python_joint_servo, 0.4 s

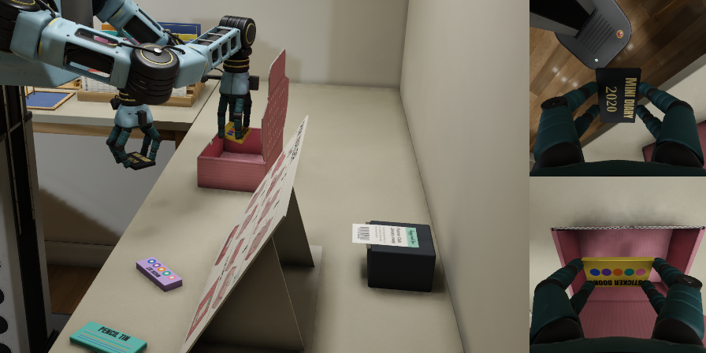R joints 70 5 -75 79 -112 99 166, 460 42 119, -1 -1 -100, 10 99 -1, 90, tips 19 -53 131, 19 53 132, -19 43 133, -19 -43 133. L joints 45 22 -87 129 47 -103 -34, 226 16 38, 0 0 -100, 70 72 0, 51, tips 19 34 131, 19 -33 131, -19 -33 131, -19 34 131. Torso joints 705. Base. Camera 659 -1532 655, -7 92 -39, 100 9 3
right.servo_j([1.227, 0.084, -1.314, 1.379, -1.947, 1.727, 2.896])
right.gripper.move(0.090)
right.move_thumb(0.019, -0.053, 0.131)
right.move_index(0.019, 0.053, 0.132)
right.move_middle(-0.019, 0.043, 0.133)
right.move_ring(-0.019, -0.043, 0.133)
left.servo_j([0.785, 0.389, -1.525, 2.254, 0.828, -1.806, -0.587])
left.gripper.move(0.051)
left.move_thumb(0.019, 0.034, 0.131)
left.move_index(0.019, -0.033, 0.131)
left.move_middle(-0.019, -0.033, 0.131)
left.move_ring(-0.019, 0.034, 0.131)
torso.move(0.705)
base.move(0.000, 0.000, 0.000)

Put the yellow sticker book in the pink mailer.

right.servo_j([1.230, 0.031, -1.325, 1.307, -1.966, 1.696, 2.881])
right.gripper.move(0.075)
right.move_thumb(0.019, -0.042, 0.132)
right.move_index(0.019, 0.038, 0.133)
right.move_middle(-0.019, 0.035, 0.133)
right.move_ring(-0.019, -0.036, 0.134)
left.servo_j([0.784, 0.392, -1.525, 2.255, 0.827, -1.803, -0.589])
left.gripper.move(0.036)
left.move_thumb(0.019, 0.022, 0.129)
left.move_index(0.019, -0.016, 0.128)
left.move_middle(-0.019, -0.018, 0.128)
left.move_ring(-0.019, 0.020, 0.129)
